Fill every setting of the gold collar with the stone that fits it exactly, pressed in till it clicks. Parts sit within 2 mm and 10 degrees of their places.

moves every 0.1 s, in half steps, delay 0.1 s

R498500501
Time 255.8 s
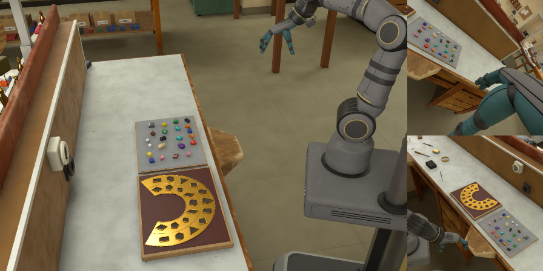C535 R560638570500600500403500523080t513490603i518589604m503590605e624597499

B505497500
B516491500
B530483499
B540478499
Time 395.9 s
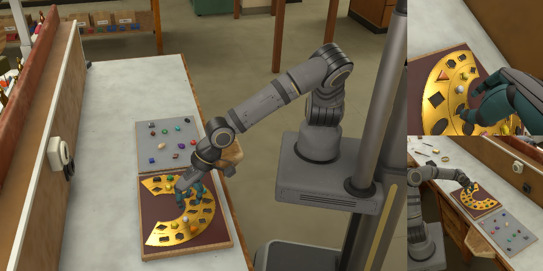C535 R489689448508600503405508470014t513522605i512560606m506537562e577607478

R510496617499534503500
R512498625499534503500
R511500627500534504500
R511500627500534504500
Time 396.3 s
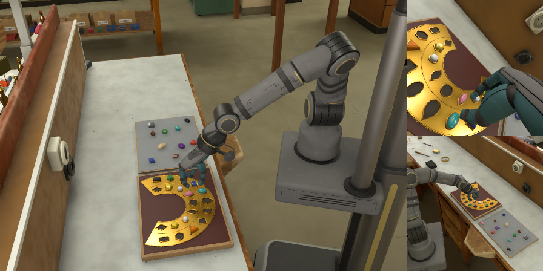C535 R491689468506600500401506490013t513521605i512557606m506537562e582602485

R512502629502534504500
R512504629502534504500
R513508627502534504500
R509512615502532504500
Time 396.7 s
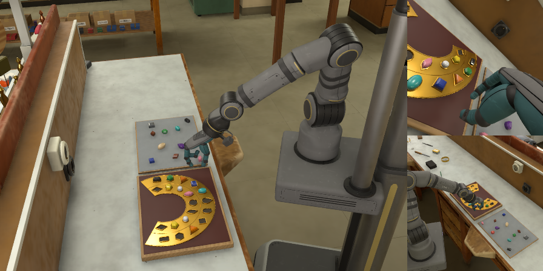C535 R493689491503600499401503511013t513521605i512557606m506537562e584600490

R509518600503532505500
R506522574502530504500
R504522551502524504500
R502514528501516502500
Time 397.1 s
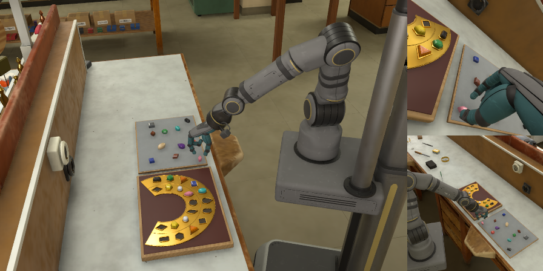C535 R494693505500600499404501529013t513521605i512557606m506537562e583600489

hold
R500502504
hold
hold
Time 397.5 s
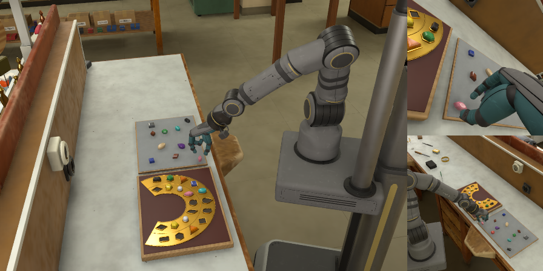C535 R494694507500600500405500532013t513521605i512557606m506537562e582601488

R497508499
R499518498
R499524498
R500524500
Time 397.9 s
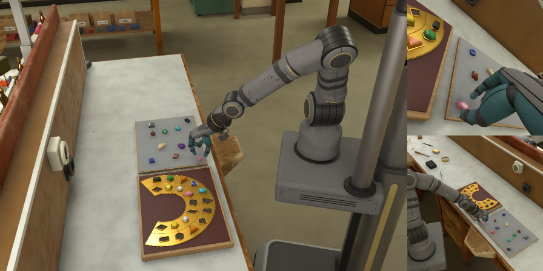C535 R494696506500600500405500532013t513521605i512557606m506537562e580601488

R498518501
R498514501
hold
hold
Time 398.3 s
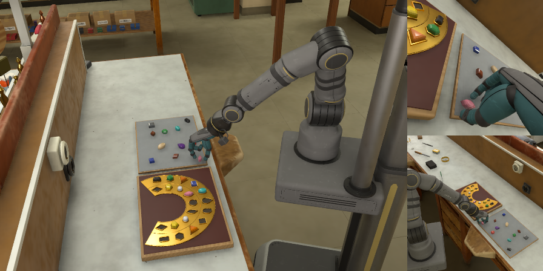C535 R494699506500600500405500532013t513521605i512557606m506537562e578601488

hold
Rt500503500i500496500
Rt500505500i501494500
Rt500505500i501493500
R501502502t500505500i501493500
Rt500505500i501493500
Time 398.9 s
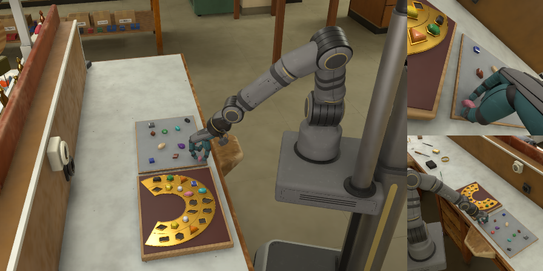C535 R494699506500600500405500532007t513525605i513553606m506537562e578601488

Rt500505500i501492500
R501502502t500501500i501494499
Rt500505498i501492497m500500499
Rt501507497i502491496m500500497
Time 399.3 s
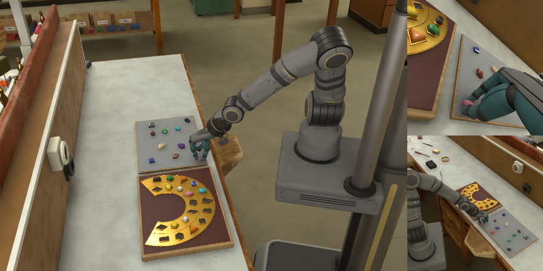C535 R494699506500600500405500532003t513528605i513549607m506537562e578601488

Rt501510497i501491497
Rt501509498m500500497
Rm500500497
hold
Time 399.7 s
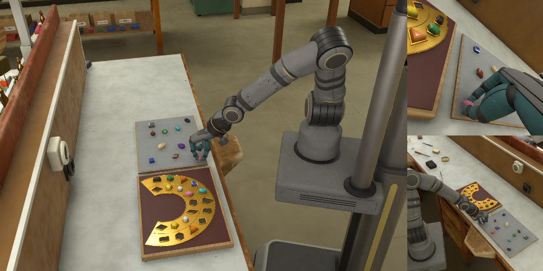C535 R494699506500600500405500532002t513528605i513548606m506537558e578601488

hold
R499482503m500500498
R501464502
R497456495500492500500
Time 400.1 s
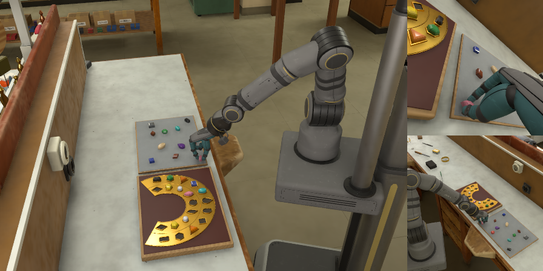C535 R494696506500600500405500532002t513528605i513548606m506537556e580601488

R497460488500480500500
R493466477500468500500
R496470467500460500500
R498480457500456500500
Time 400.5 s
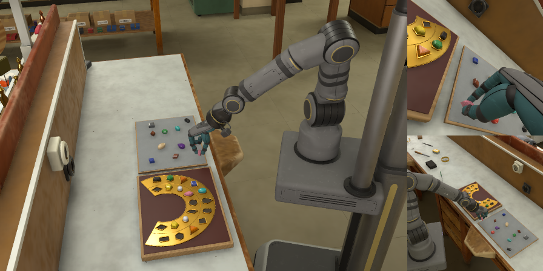C535 R493690502500600500401500516002t513528605i513548606m506537555e584598494

R499490450500456500500
R498498448500456500500
R496500444500456500500
R494500445500454500500
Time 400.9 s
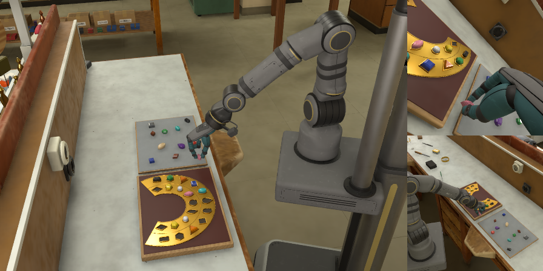C535 R493689493500600501401500489002t513528605i513548606m506537555e582596505

R494498445498454501500
R494496445498454501500
R495496443497454499500
R495498443499454498500
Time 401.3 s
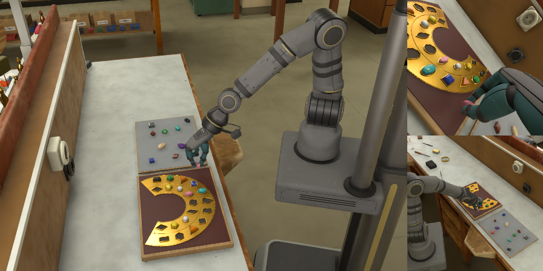C535 R492689483500600501407500462002t513528605i513548606m506537555e578596506

R495498443498454501500
R495498443498454501500
R496498444498454501500
R496500444500454500500
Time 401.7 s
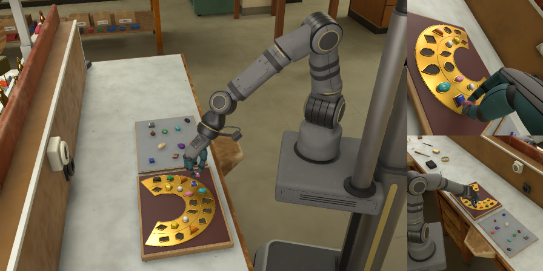C535 R492689473500600500421500438002t513528605i513548606m506537555e574598502

R496500444500454500500
R496500444500454500500
R494498445498456501500e472520464
R494500445498456501500
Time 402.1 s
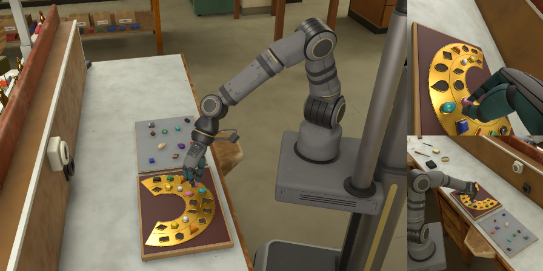C535 R491689462500600500441500419002t513528605i513548606m506537555e569600497

R496500444500456500500
R496502444499454498500
R495504447499454498500
R495508452499454498500
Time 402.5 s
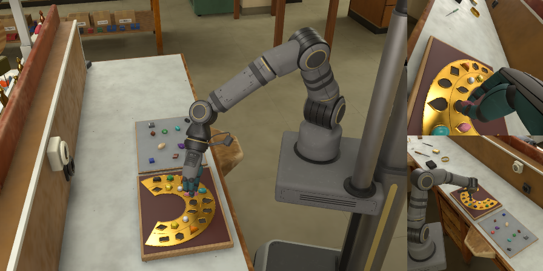C535 R490689452500600500466500406002t513528605i513548606m506537555e564605491

R496510458498456501500
R498512468498462501500
R498512481498468501500
R500508491500480500500
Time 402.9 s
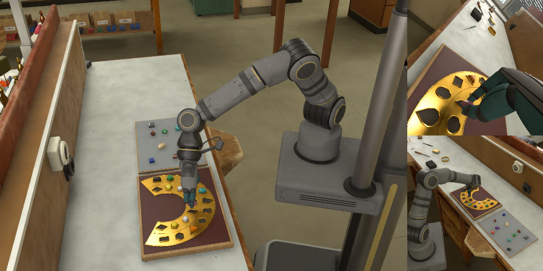C535 R490691446500600500490500401002t513528605i513548606m506537555e558609488

hold
R500500500
hold
hold
R498504501498504501500
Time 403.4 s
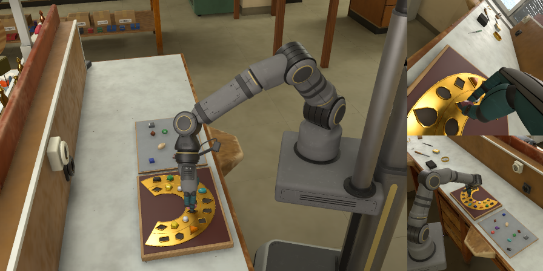C535 R490692445500600500494500400002t513528605i513548606m506537555e557610487

R500508500496508502500
R500512500
R501512502
R499512503500502500500
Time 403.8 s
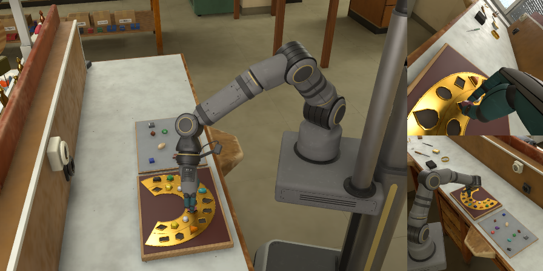C535 R490693445499600499491499400002t513528605i513548606m506537555e557610487

R499512503
hold
hold
hold
Rt501505499i501496499
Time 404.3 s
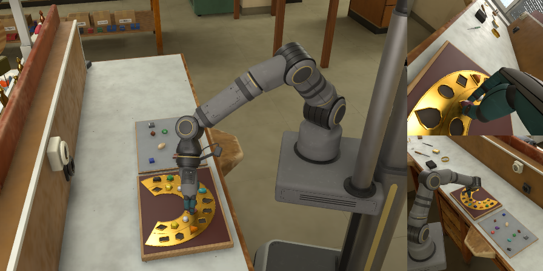C535 R489695445499600499490499401002t513528605i513548606m506537555e556611487

R499498503t501500500i500499500
Rt500499500i500501500
R499496503t500498500i500501500
Rt500498500i500502500
R501492502t500497500i500503500
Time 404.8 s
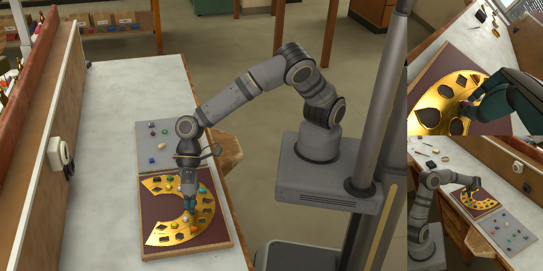C535 R489695445499600499490499401005t513526605i513550606m506537555e556611487

R501482502506500499500t500494499i499508499m500500502
R500472504513500499500t500497499i499506499m500498503
R499476516517500499500m500498504
R497486528517500499500i500501500
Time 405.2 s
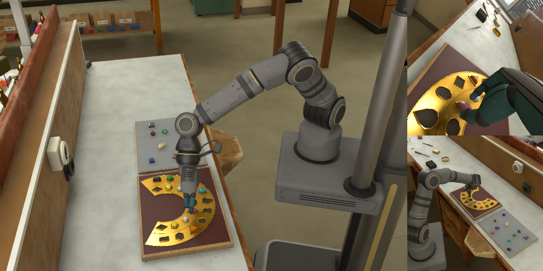C535 R489691446500600505490505401011t513522604i512556605m506535558e558610487

R498494525512500497500t500501500
Ri500499500m500500502
hold
Rm500501501
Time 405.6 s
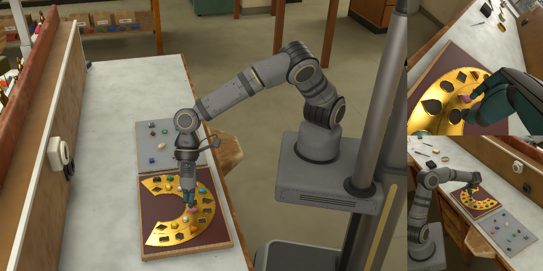C535 R489691449501599510490510401010t513523604i513556606m506535561e558610487

Rm500501501
R501500502
R500504504
R501510506m499501501
R500514504
R501514502e499506489
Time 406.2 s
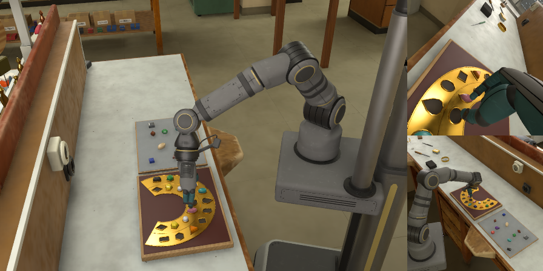C535 R489692449501599510490510401010t513523604i513556605m505536562e558610487

R501518502
R501520502i500501500
R500522504
R500522504i500503501
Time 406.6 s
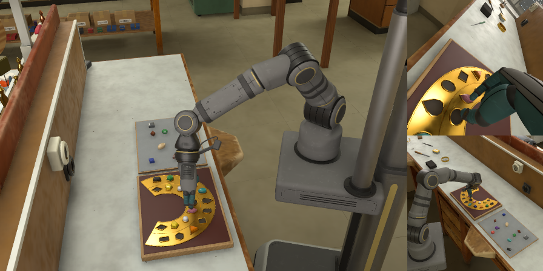C535 R489692448501600509490509401009t513523604i513554604m505536562e558611485

R501522506
Ri500505502
hold
Ri500506502
Ri500507502
R501518506t500496500i500511502
R501502506t500495500i500514502
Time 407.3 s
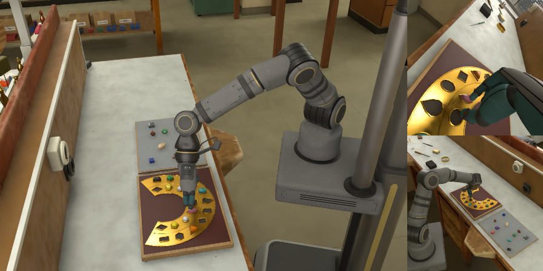C535 R489692448501600508490508401010t513522604i513554604m505536562e558611485

R502486508i499515502
R501480517502504499500i499514502
R499480531500510500500i499508501
R498484558498518501500i500496499
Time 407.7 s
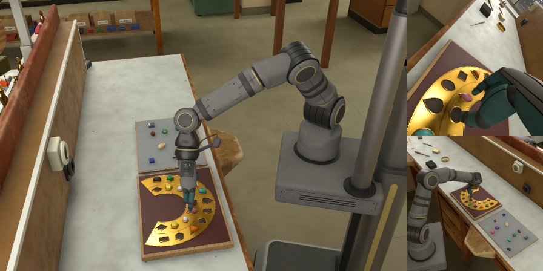C535 R489690451501600509488509401022t513518604i512568606m505536562e559609487

R499490582498522501500i500493499
R498492605496524502500i500494499
R498496620496522502500
R498498629496524502500i500498500e510482540
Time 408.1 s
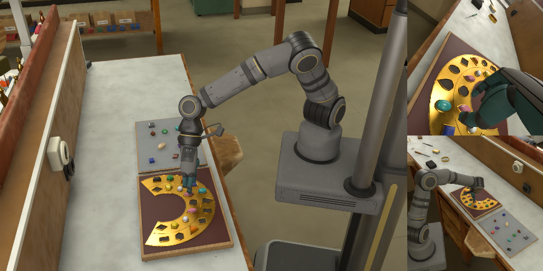C535 R489689467501600507474507404019t513518604i513562605m505536562e562604494

R500500632497524499500
R499500631497524499500
R497500631496524502500
R497498631496524502500
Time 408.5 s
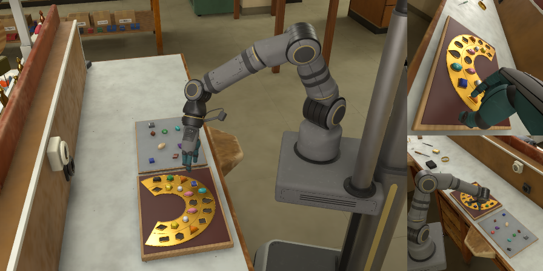C535 R489689490502600505460505408018t513518604i513561605m505536562e562602501

R500500632496524502500
R499502631498522501500e481504525
R498508629496524502500e474510521
R498514618496524502500e469514519
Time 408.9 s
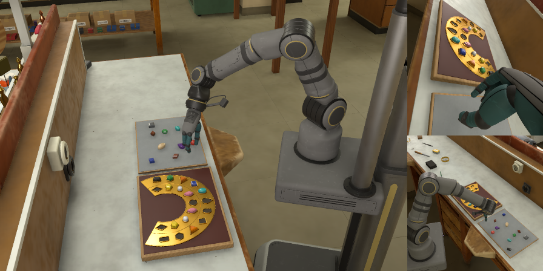C535 R488689513501600502448502415018t513518604i513561605m505536562e560602506

R499520602496524502500e469514519
R501522577498520501500
R499522551499516503500
R499514527501510502500
